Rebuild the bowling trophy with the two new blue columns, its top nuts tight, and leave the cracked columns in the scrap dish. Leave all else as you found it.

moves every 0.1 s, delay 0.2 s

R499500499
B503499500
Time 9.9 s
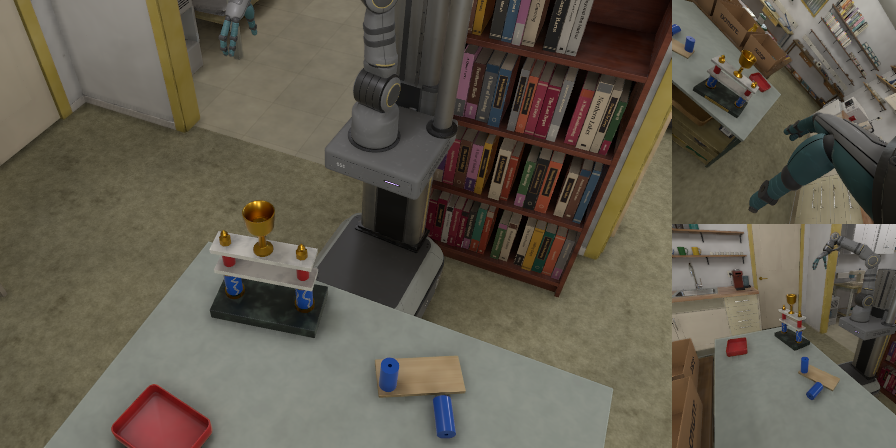C547 R450681565500600500452500412081t513490603i518589604m503590605e527670605

B512496502
B524493504
B536489505
B546486506
B555484508
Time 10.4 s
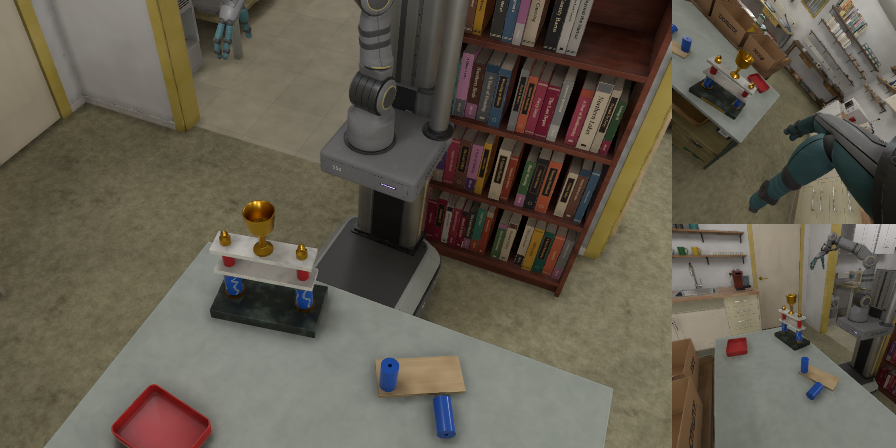C547 R446681559500600500453500412081t513490603i518589604m503590605e524670601

B561482509
B564481509
R499500500 B564481509
B563482509
B559483509
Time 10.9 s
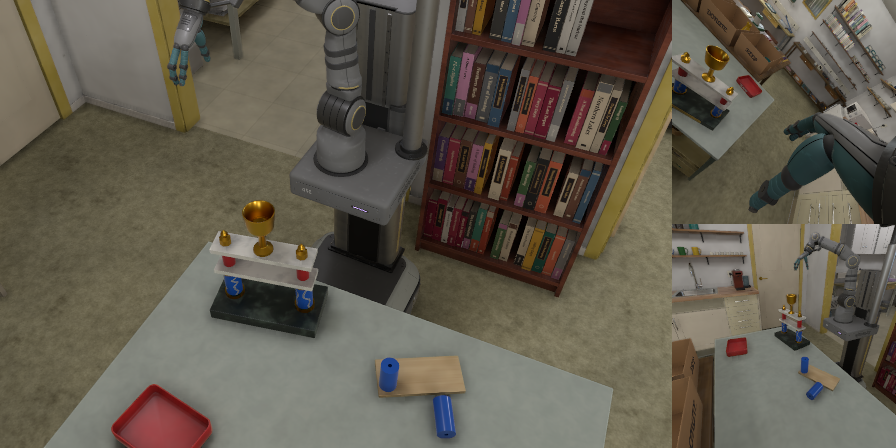C547 R425681534500600500456500410081t513490603i518589604m503590605e503670580

B552484508
B543487506
B533490505
B521494503
B509497501
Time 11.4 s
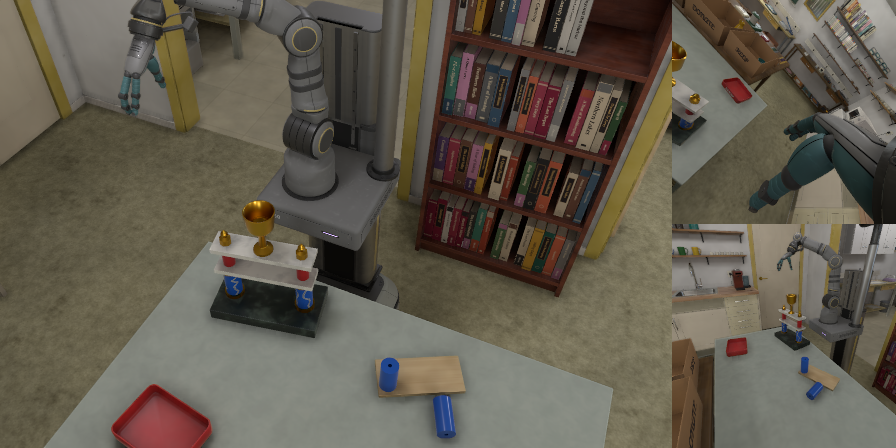C547 R407681511500600500458500409081t513490603i518589604m503590605e483670557

hold
hold
hold
hold
R499499499
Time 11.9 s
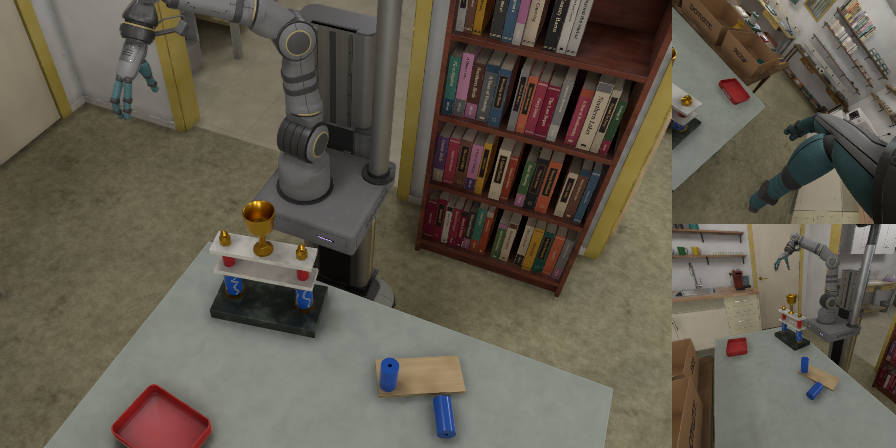C547 R405681508500600500458500409081t513490603i518589604m503590605e479670553

R499494500e500495500
R499487499e500486500
R500479499e500478500
R500475499e500475500
R499478500e501477501
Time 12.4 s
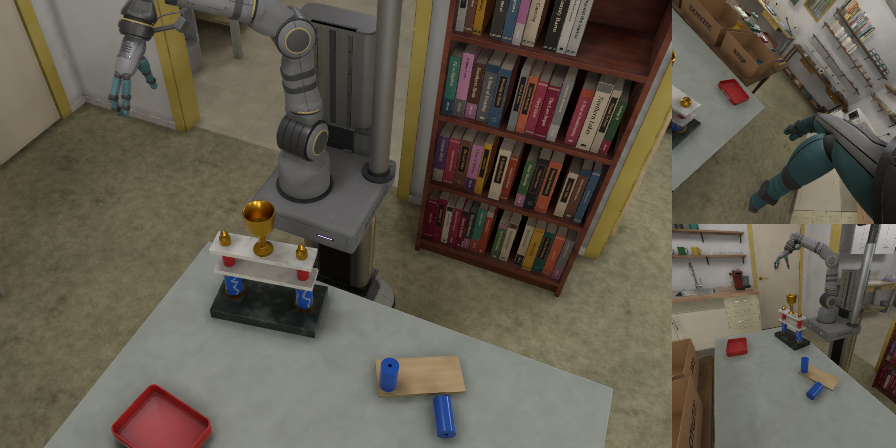C547 R405678508500600500458500409081t513490603i518589604m503590605e479669553

R499486500e500484501
R499494499
hold
hold
hold
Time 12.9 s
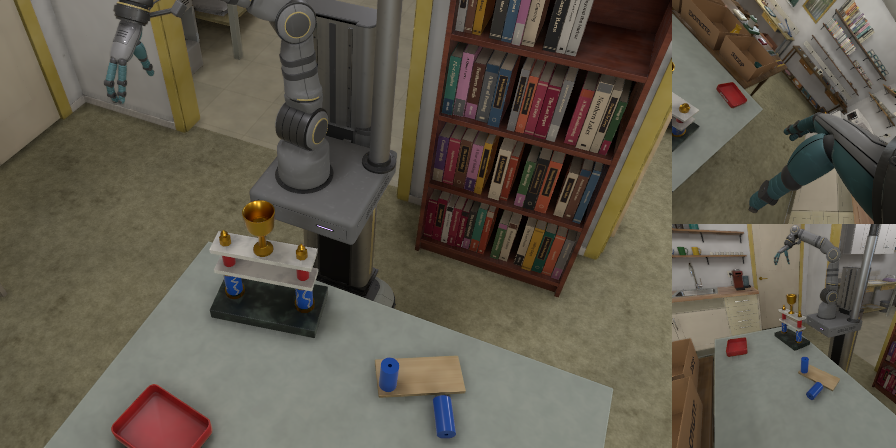C547 R405671508500600500458500409081t513490603i518589604m503590605e479660553

R502497498500501500500t500501500i500499500m500499500
R506495496500503500500t500506501i500494501m500493500
R516499489500508500500t500511501i500488501m500488500
R527507482500513500500t500515501i500486501m500488500
R538515476500517500500t500513500i500488500m500488500
R544518472500520500500t500511500i500489500m500488500
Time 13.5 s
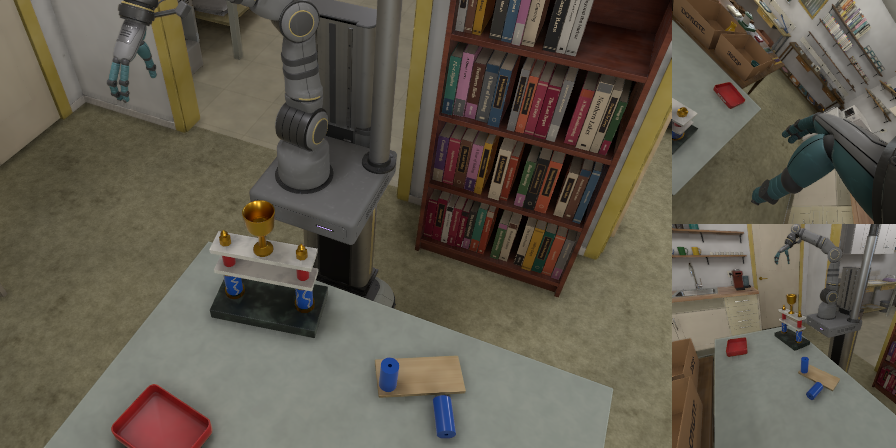C547 R408670506500600500453500412071t513497604i518580606m503581605e481660555

R546520471500521500500t500512500i500489500m500488500
R547520470500522500500t500506500i500495500m500493500
R547521470500522500500t500505500i500495500m500495500
R547521469500523500500t500503500m500496500
R547521469500523499500t500508499i500493499m500497499
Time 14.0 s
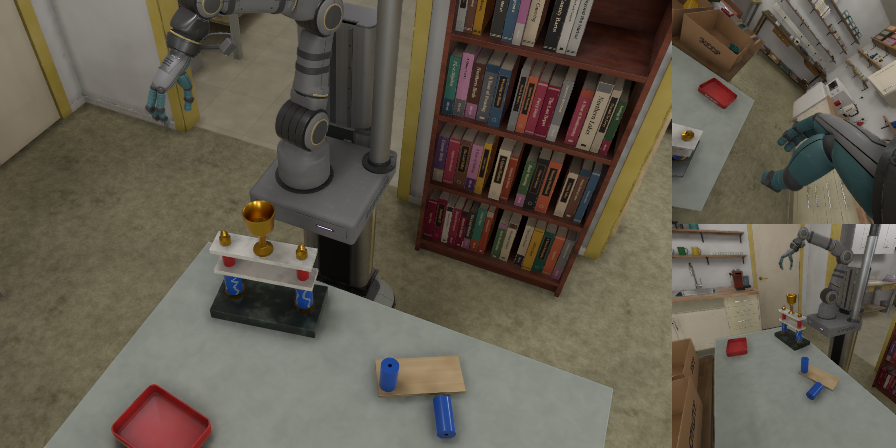C547 R428679494500600500428500430040t513513605i518565606m503566605e493663565

R546521470499522499500t500501500i500499500m500498500
R546521470499522499500t500501500
R546521470499522500500t500498500
R547521469500522499500
R547521469500522499500
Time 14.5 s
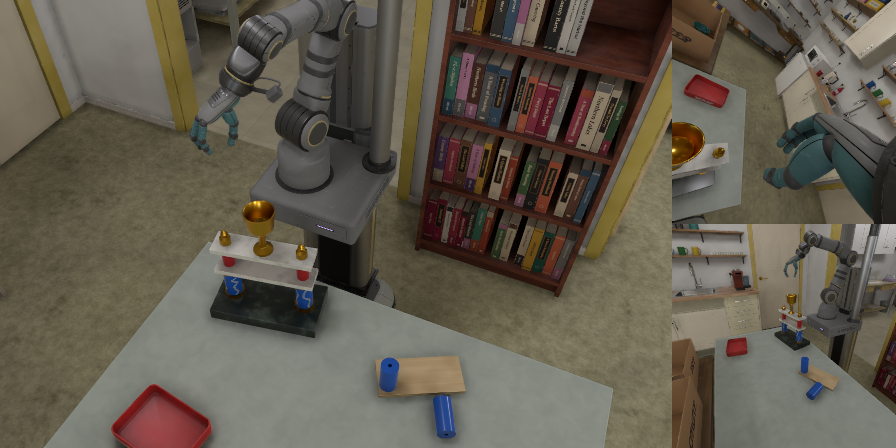C547 R449688481500600500409500459033t513517604i518562606m504562605e501665563

R547521470500522499500
R546522470500522500500
R543523472500521500500
R539523474499520499500
R536528477498519499500e435504440
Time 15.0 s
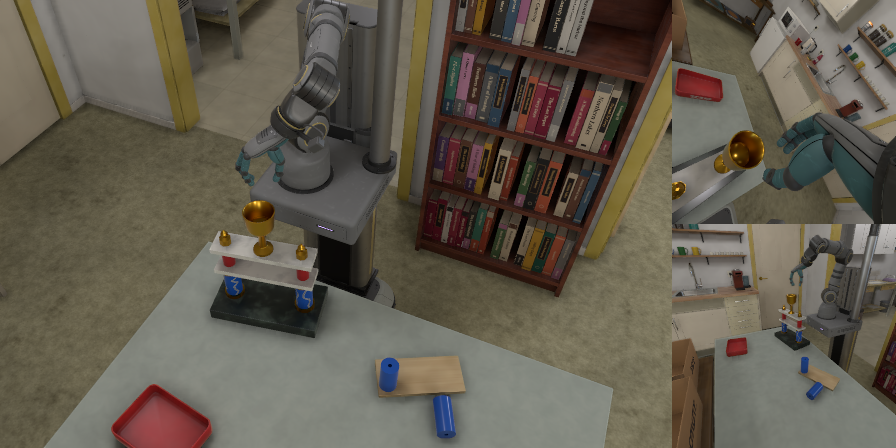C547 R470698467499600501400499491034t513516604i518562606m504562605e497662552

R533536478498520499500e443515433
R529546481499518499500
R522551486500516500500
R513546492500511500500e497512471
R505535496500507500500e501507484
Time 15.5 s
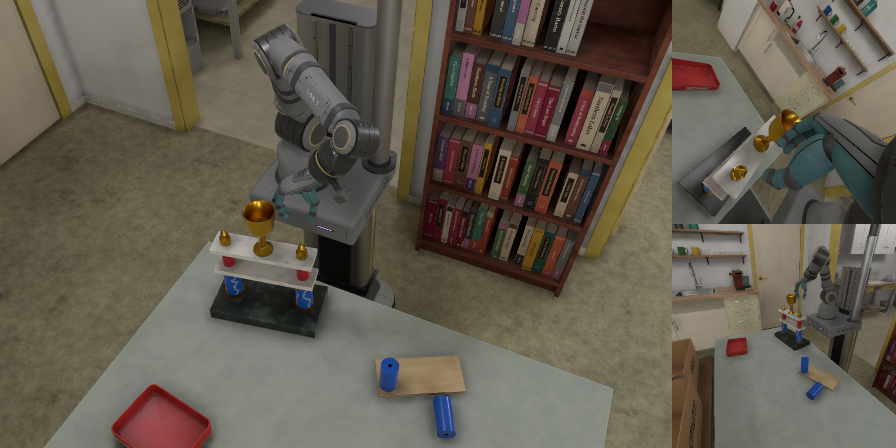C547 R485713458500600500402500520034t513516604i518562606m504562605e474664526

R501522499500504499500e502503493
hold
hold
hold
hold
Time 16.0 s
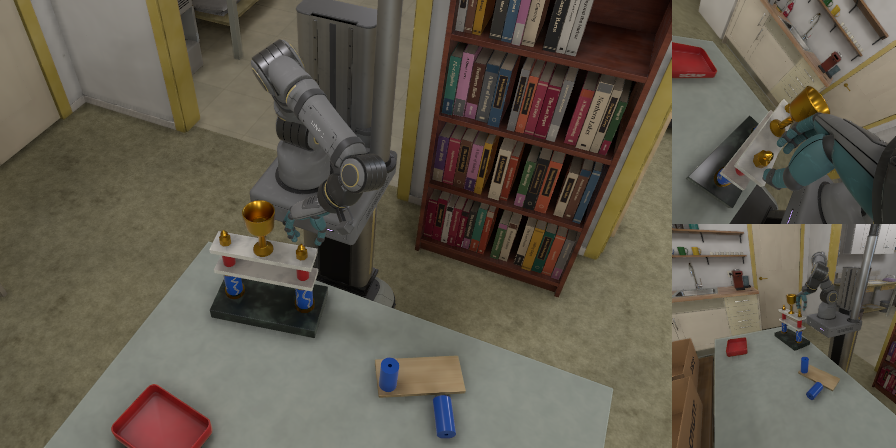C547 R488725456500600500404500529034t513516604i518562606m504562605e474668518

hold
hold
R498499500
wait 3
R496505500500504500500
R493511501500509500500
R491517501500514500500
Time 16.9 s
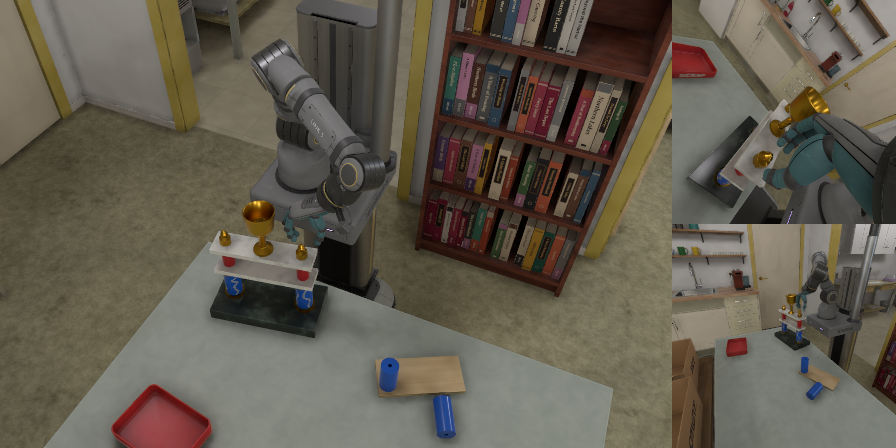C547 R487725456500600500404500529034t513516604i518562606m504562605e474668518

R491518501500516500500e502504491
R494516501500518500500e505504491
R497514500500518500500e508504491
R499513500500518500500e507505490
R499511500500517500500e507505491
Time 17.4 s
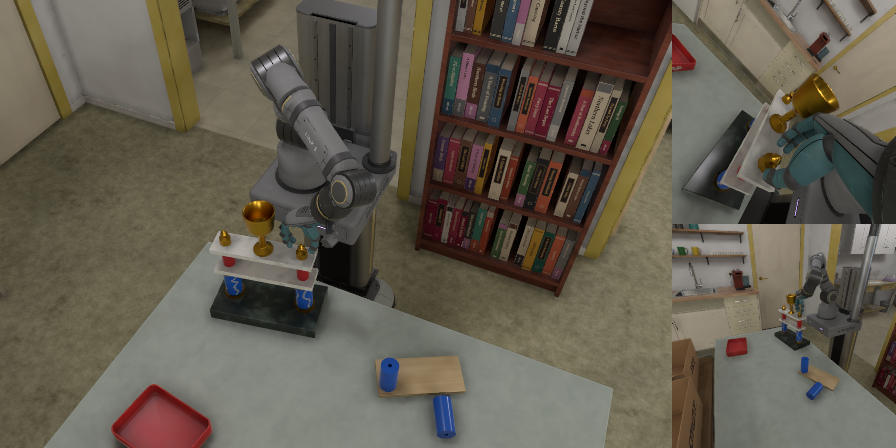C547 R484731457500600500412500547034t513516604i518562606m504562605e474670515

R499507500500512500500
hold
hold
hold
R499499500500498500500t500502500i500496500m500497500
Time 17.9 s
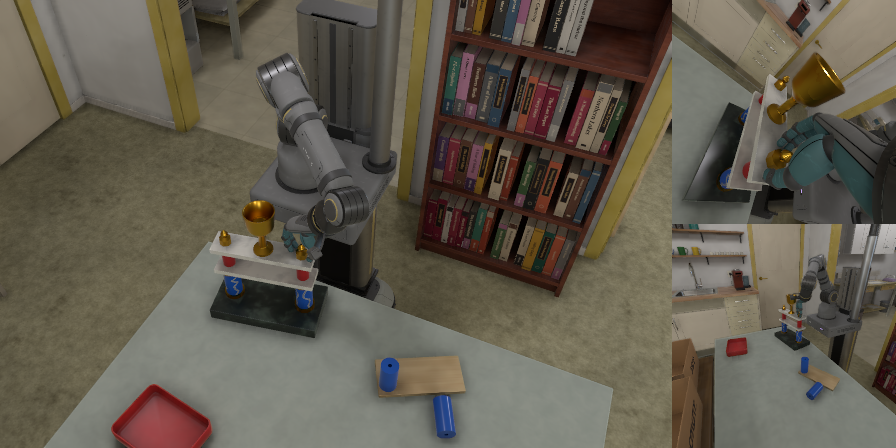C547 R484736456500600500424500565034t513516604i518562606m504562605e476672512

R499500500500497500500t500505500i500494500m500495500
R499500500500496500500i500494500m500495500
R499500500500496500500t500504500i500494500m500495500
R499499500500496500500t500504500i500494500m500495500
R499499500500496500500i500494500m500495500
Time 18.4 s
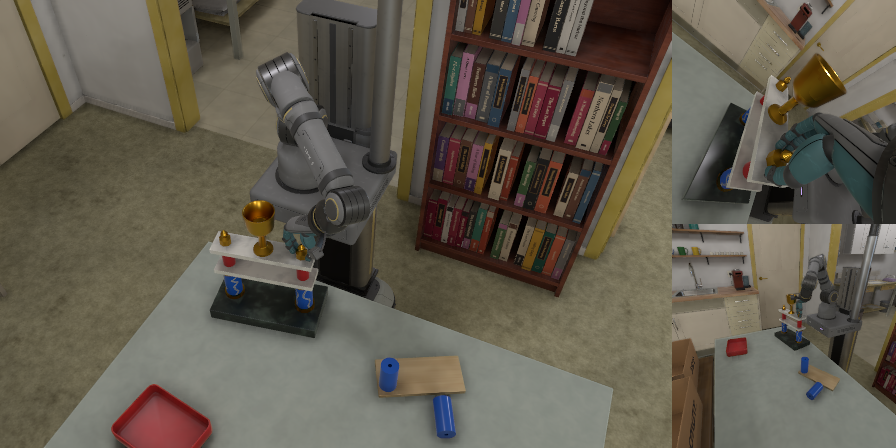C547 R484736456500600500422500563024t513520604i518557606m504557605e476671512

R499499500500496500500t500504500i500499499m500499499
R500500500500494500500t500504499i500495498m500498499
R500500500500485500500t501513496i499490496m500496498
R500500500500475499500t502520493i499484495m500492497
R499499500500468499500t502521493i499484495
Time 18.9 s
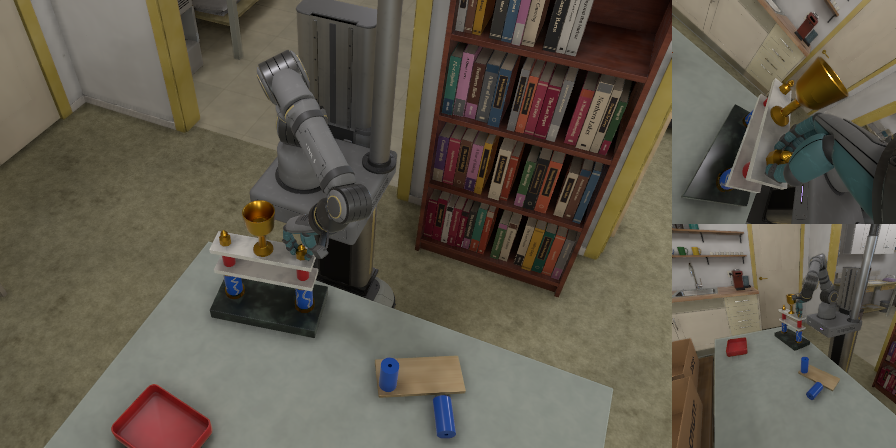C547 R484736456500600500417499556019t513523604i518554605m503555605e476671513

R499499501500468500500t501517494i499486495
R500499501500478500500t500515495i499488496m501494498
R500499501500489500500
Rt499518494i500487495
Rt499520493i500485494m500493497
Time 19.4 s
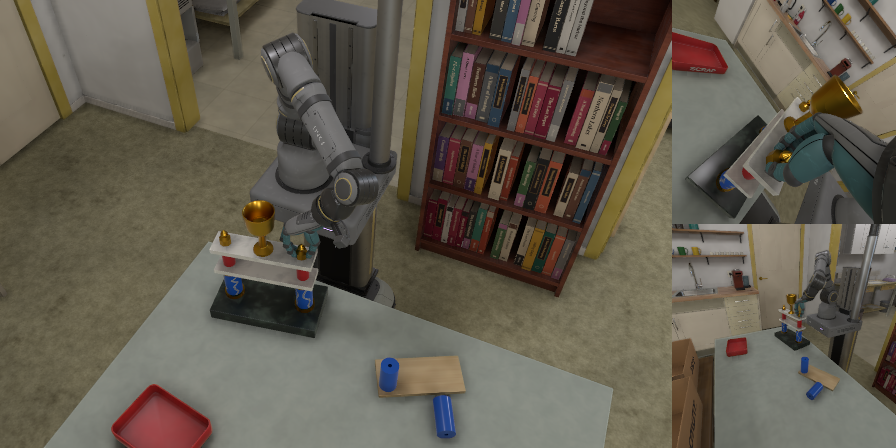C547 R484736456500600500402500519016t515524604i517552605m503553605e478666521

Rt499521492
R499499500500498500500
R499499500500488500500
R499499500499475500500
R499499501499462500500
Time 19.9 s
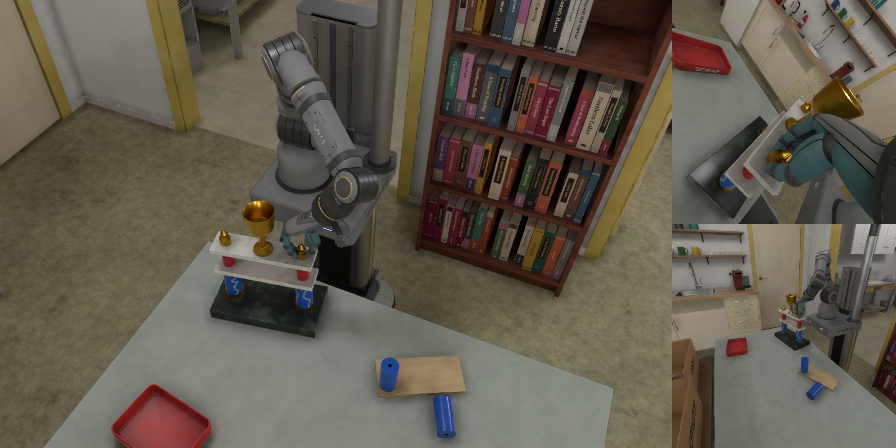C547 R485736456500600500401500516016t513524604i519551605m503553605e478666522

R500499501500454500500
R500499501500450500500
R499499501500449500500
R499499501500448500500
R499499501500449500500
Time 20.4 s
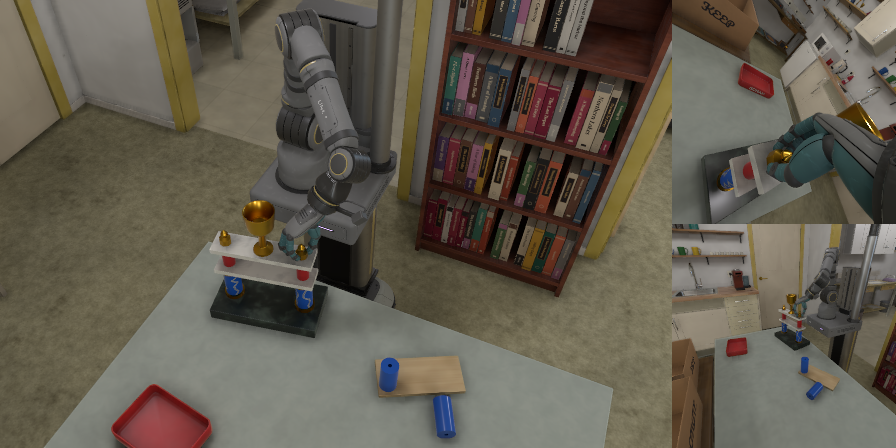C547 R485736456500600500410500457016t513524604i519551605m503554605e484661538

R498499501500453500500
R498498500499461500500
R498498500499475500500
hold
hold
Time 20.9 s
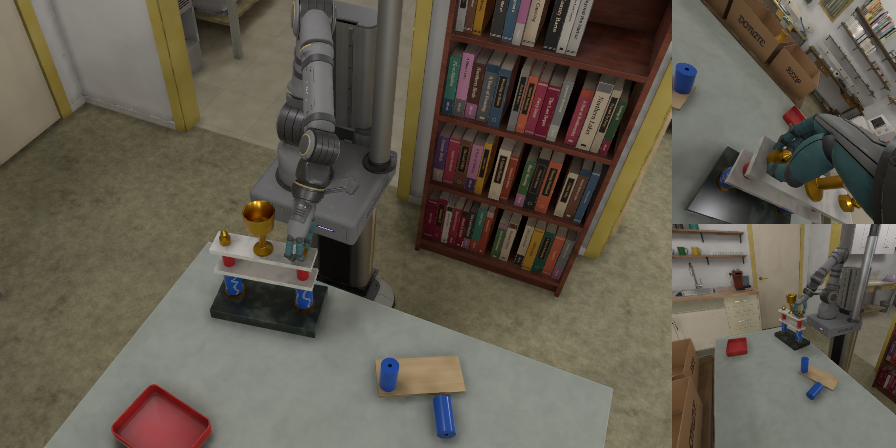C547 R485736457500600500459500409016t513524604i519551605m503554605e490661554

hold
R497499500500500499500
hold
hold
hold
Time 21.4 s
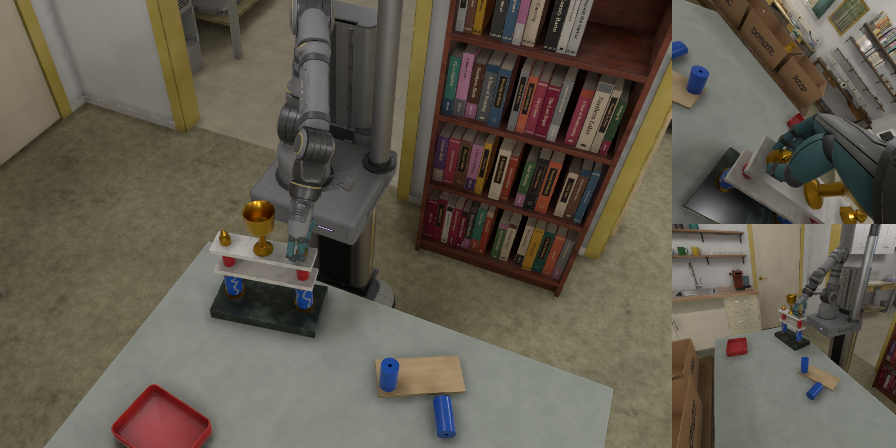C547 R485736457500600499465499406016t513524604i519551605m503554605e490661556

R498499500500499500500t501516495i498489496m501494498
R498499500501498500500t500505499i499496499m500498499
R498499500501497500500t500499500i500501500m500501500
R497499500501496500500t500499500m500501500
R496499498501495502500t499499500i500501500m500502500
R494499496501494504500t499498500i500502500m500502500
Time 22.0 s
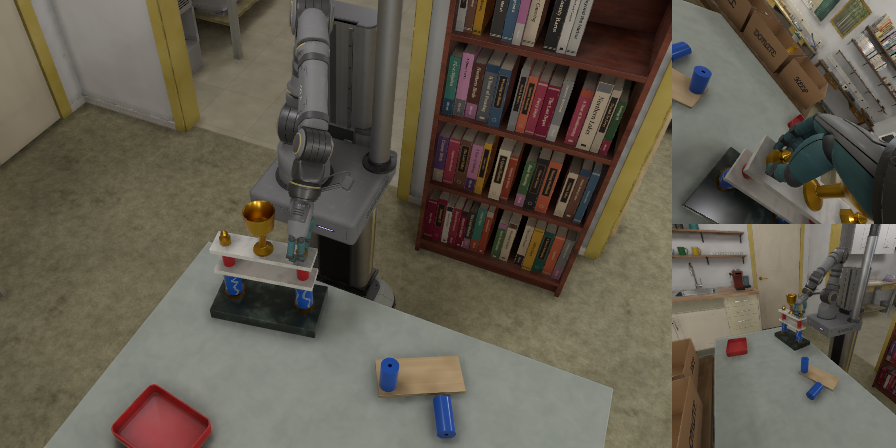C547 R485736457499600500468500405018t513523604i519553606m503554605e489661556

R494500494501494506500t499495500i500507500m500506500
R493500494501494507500t499489500i500513500m500511500
R494500494502493508500t499483499i499517500m500515500
R493500495502493508500t500483499m500513500
R494500495502493508500t500493500
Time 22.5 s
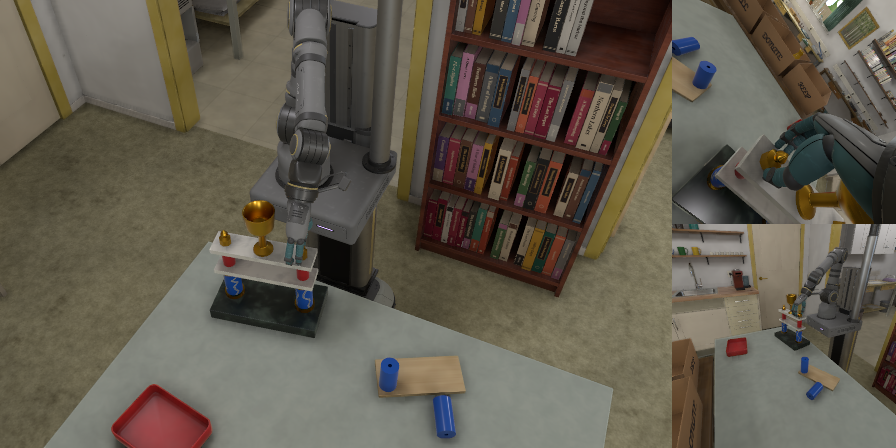C547 R483736455493600501476499403033t513515604i519560606m503561605e488661554

R494500495501493508500t500501500
R494500494501493507500
R494500495501494507500m501500500
R495500496501496505500
hold
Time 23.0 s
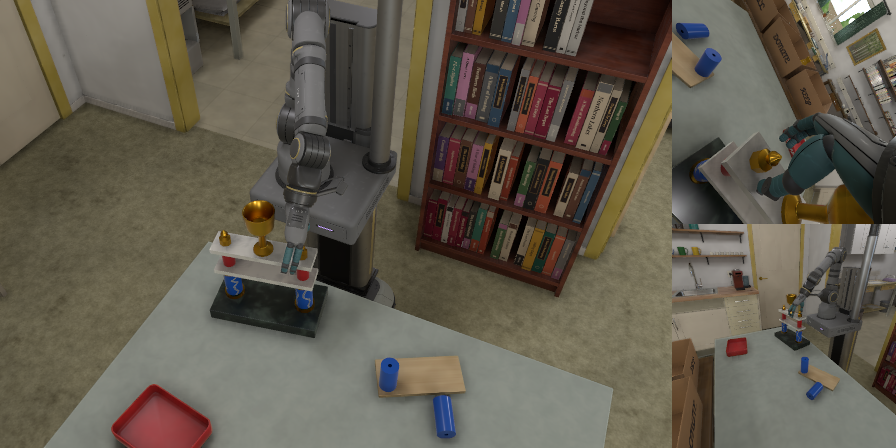C547 R480736453480598502487499401056t512504604i518573606m503573605e487660551

hold
hold
R497500493
R496501485
R498501476
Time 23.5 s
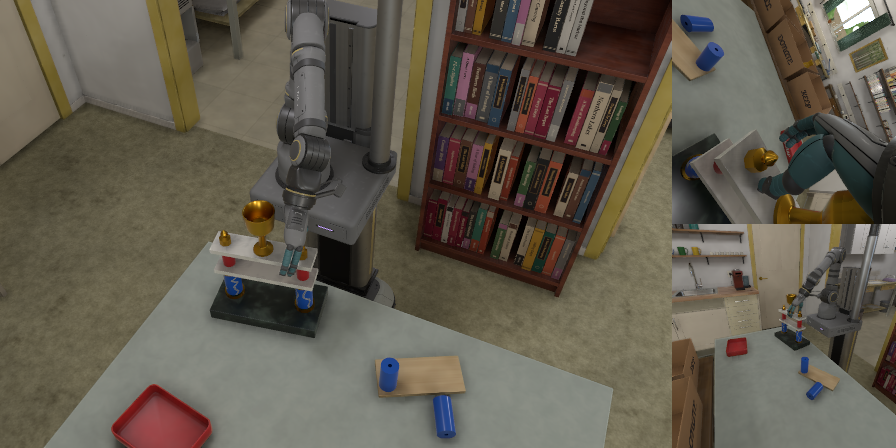C547 R479736452476597502490500400055t512505604i518573606m504573605e487660550

R504501473
R515500478
R524500488
R526499502
R522500514
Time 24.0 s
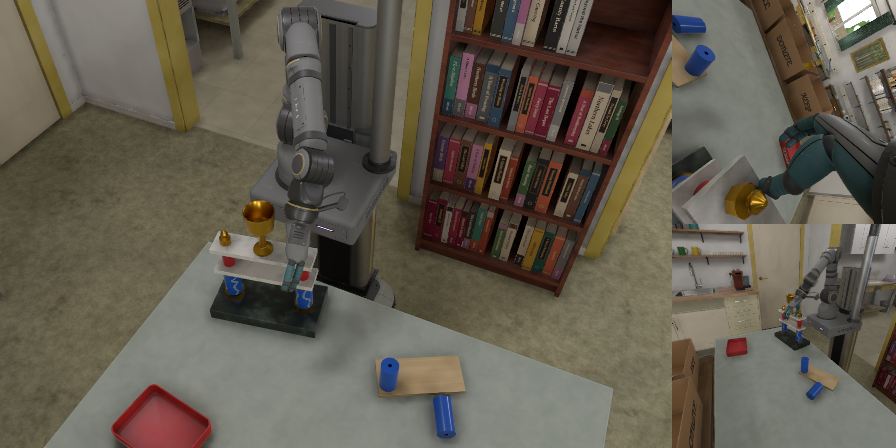C547 R482736443476597502490500400055t512505604i518573606m504573605e484660541

R510499521
R500500523
R491500519
R486500515
R482500508
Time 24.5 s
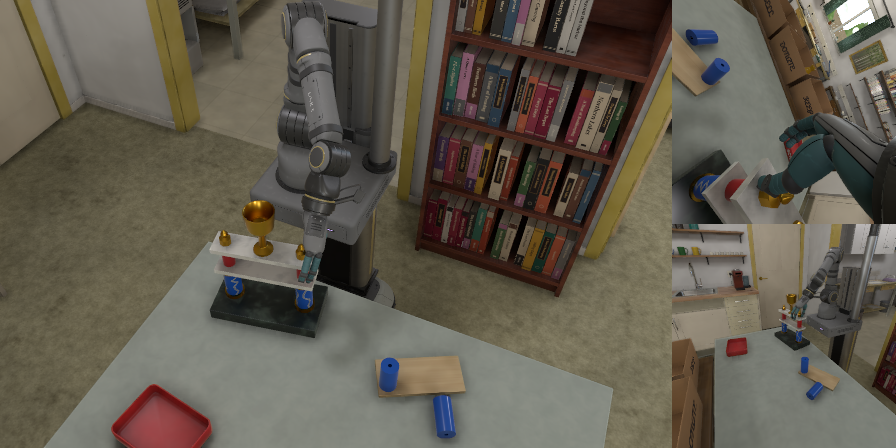C547 R488736449476597502490499400054t514507604i518573606m504573605e486660545

R480500501t497500501
R479500492
R480500485t497502501
R488500478t498503500
R499500474t499503500
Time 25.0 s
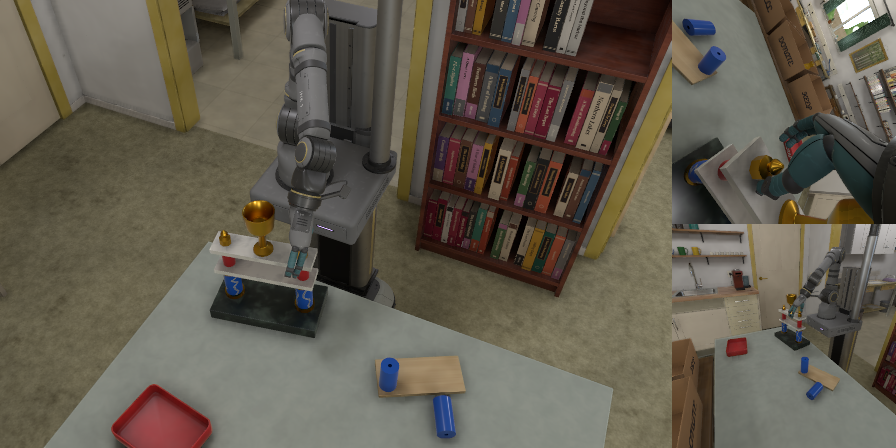C547 R481736451476597502490500400057t512503605i518573606m504573605e487660549

R514500478t501501500
R524500487
R526499502
R522499514
R511499521
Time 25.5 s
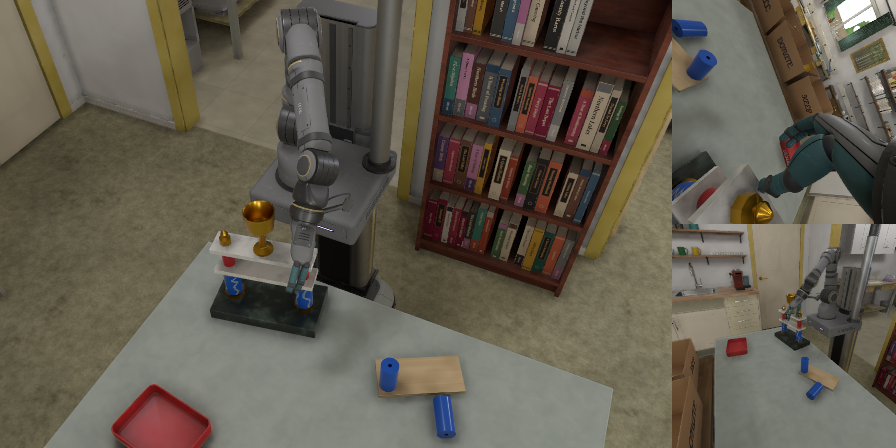C547 R484736442476597502490500400055t512506605i518573606m504573605e484661540

R500500523
R491500519t500499499
R486500515
R482500508
R479500501t497500500
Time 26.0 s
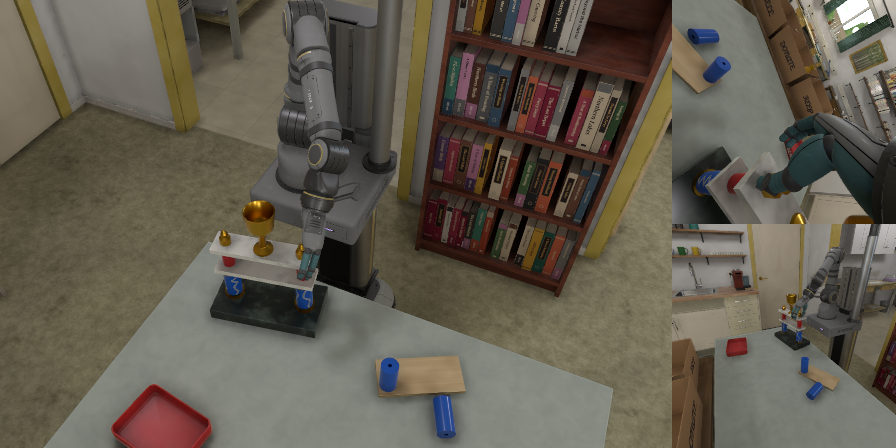C547 R487736451476597502490499400055t515506605i518573606m504573605e486660547

R479500492t497501500
R480500485t497502500
R489500478
R500500474
R514500478t501501500
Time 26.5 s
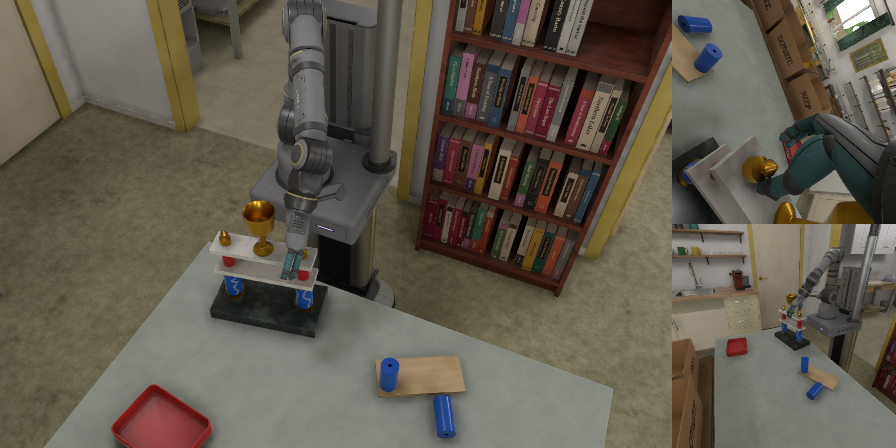C547 R479736449476597502490500400056t512504604i518573606m504573605e486660548

R523500487
R526499502
R522499514
R511499521
R500500522
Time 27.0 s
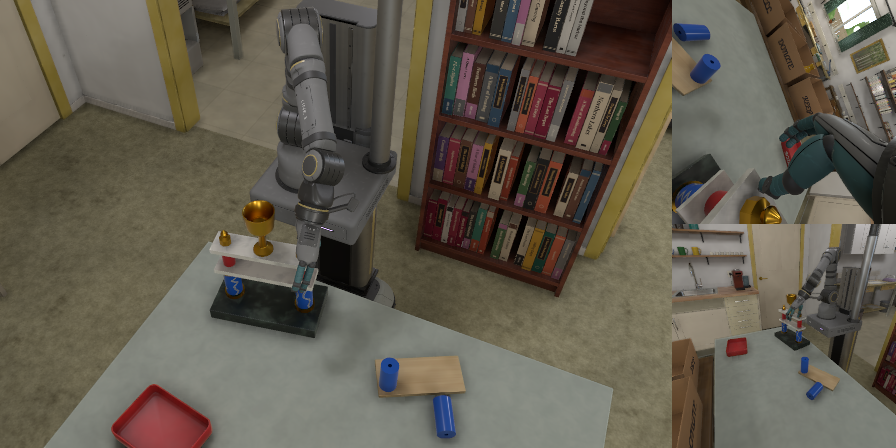C547 R486736443476597502490500400055t512506604i518573606m504573605e484661540

R490500519
R485500515
R482500508t498499500
R480500501
R479500492t497501501
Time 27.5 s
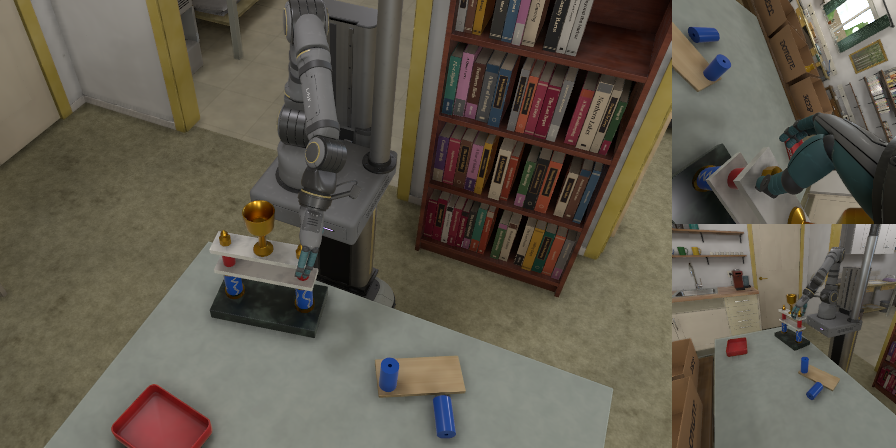C547 R486736452476597502490499400056t515505604i518573606m504573605e486660549

R480500485t497502501
R489500478t498503500
R500500474
R514500478t501501500
R523500487
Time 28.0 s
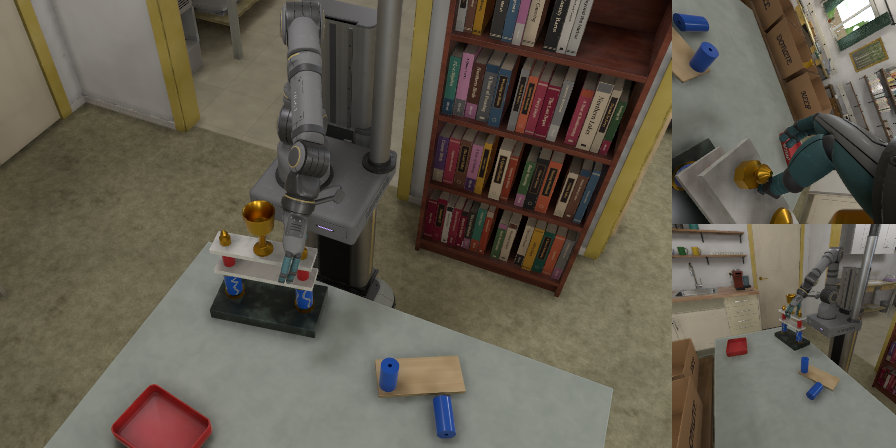C547 R479736447476597502490500400055t511505605i518573606m504573605e485660546

R526500502
R522500514
R511499521
R500500523
R491500519
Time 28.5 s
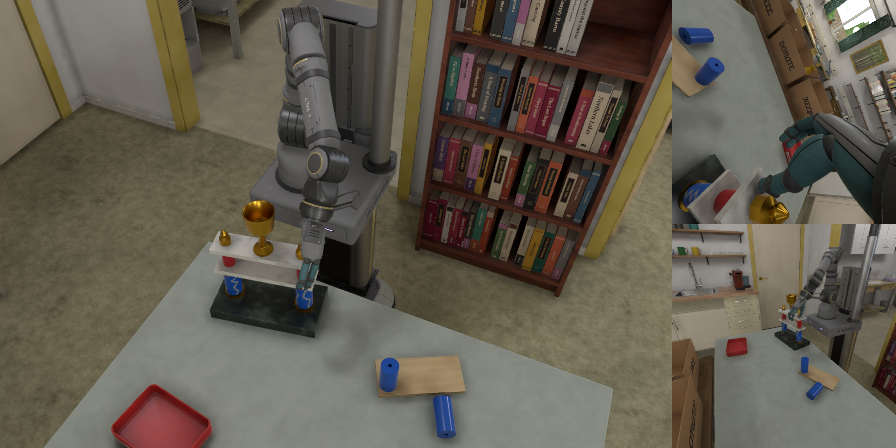C547 R488736445476597502490500400055t512506605i518573606m504573605e484660541

R485500515
R482500507t498499499
R480500502
R482500499t497501499
R486500499t498502500
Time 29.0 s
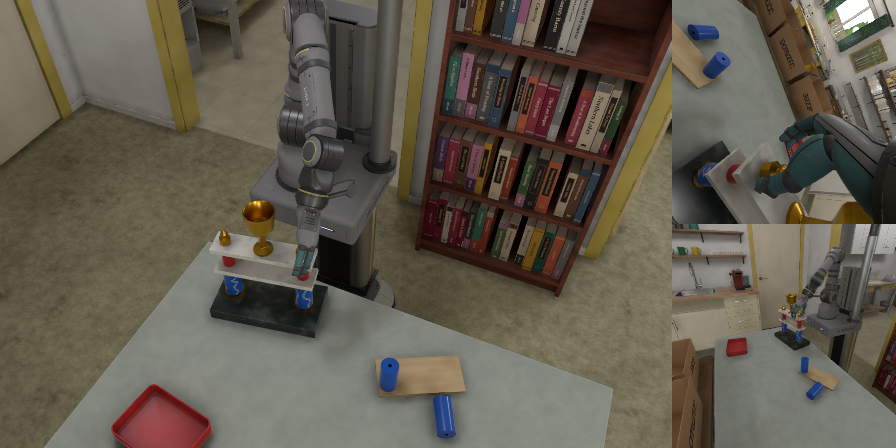C547 R484736452476597502490500400057t514504605i518573606m504573605e486660549

R491499501t498502500
R494500502t500501500
hold
R498500501
hold
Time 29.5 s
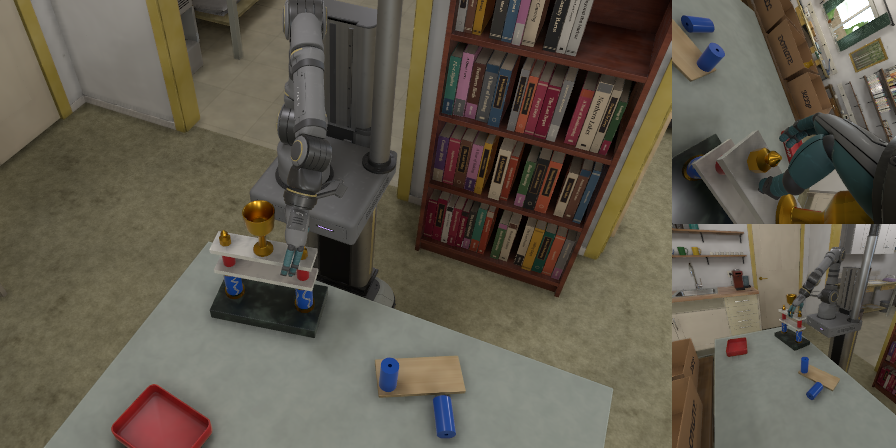C547 R480736452476597502490500400055t512506604i518573606m504573605e486660550

hold
R497500492
R495500483
R498500475
R503500472
R514500478
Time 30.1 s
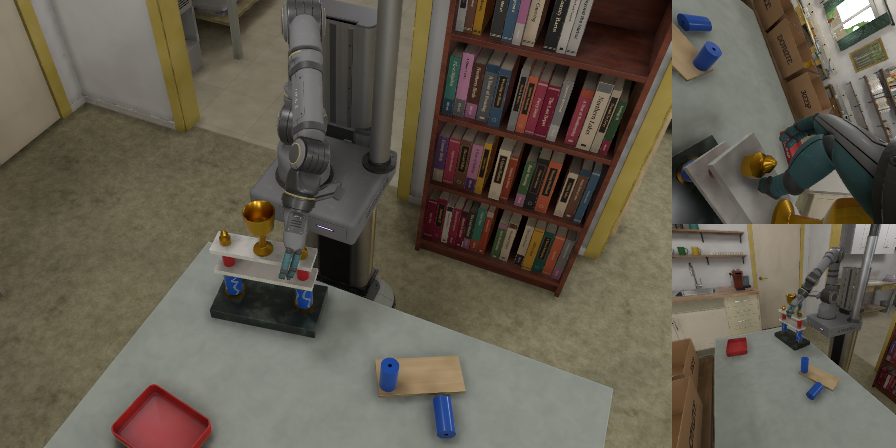C547 R479736449476597502490500400055t512506604i518573606m504573605e485660548

R523500487
R526499502
R522499514
R510499521
R500500523
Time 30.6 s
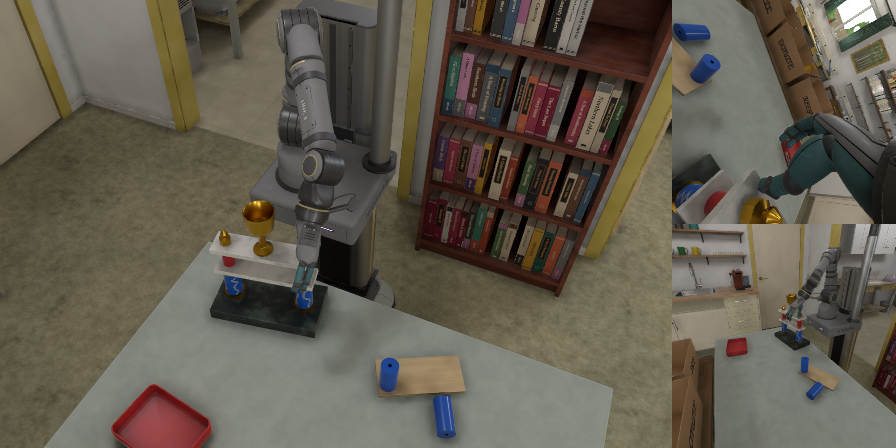C547 R486736443476597502490500400055t512506604i518573606m504573605e484661540

R491500519
R486500515
R482500507t498498501
R480500500t497500501
R479500492t497502501
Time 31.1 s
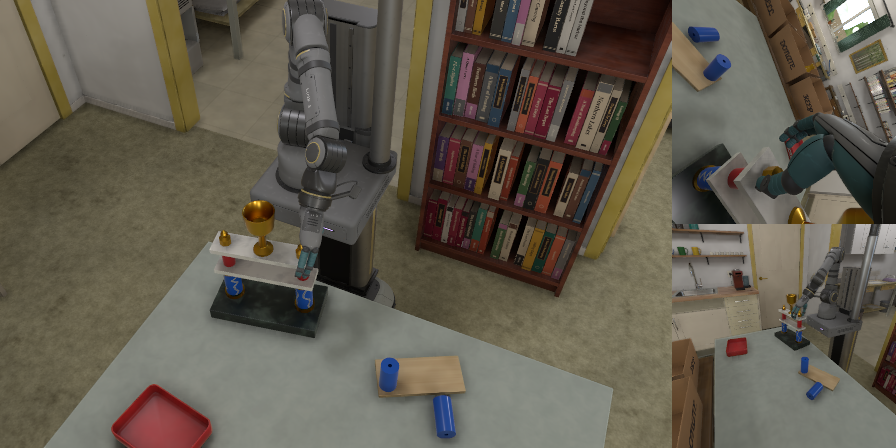C547 R486736452476597502490499400056t515504604i518573606m504573605e486660548

R481500486t497503500
R488500478t498504500
R499500474
R514500478t501501500
R524500487
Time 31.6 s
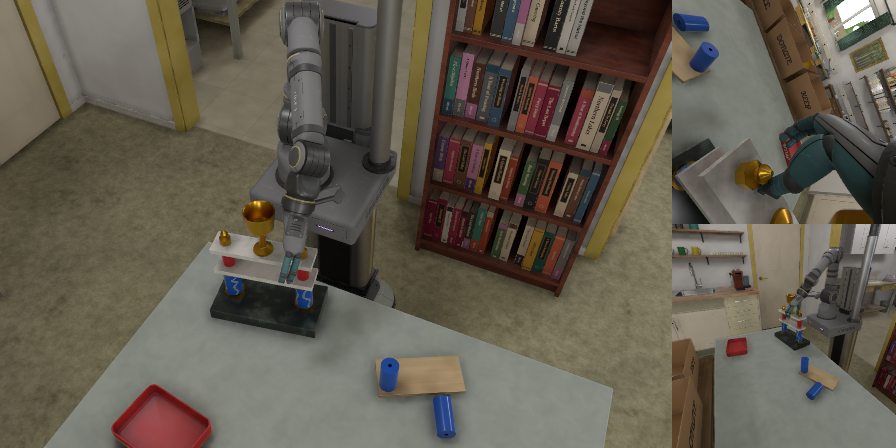C547 R479736447476597502490500400055t511505605i518573606m504573605e485660546

R526499502
R521500514
R510499521
R499500523
R491500519t500499500
